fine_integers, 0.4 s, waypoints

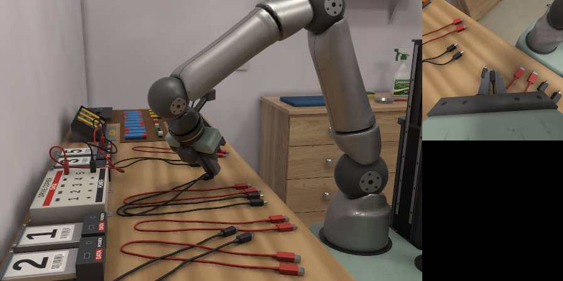R 379 -31 39, -44 -46 -77, -72 69 0, 11. Camera 538 867 335, -17 -95 -25, -99 17 0
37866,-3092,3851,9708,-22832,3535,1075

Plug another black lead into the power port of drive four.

43207,-7513,8248,8316,-27316,1276,0
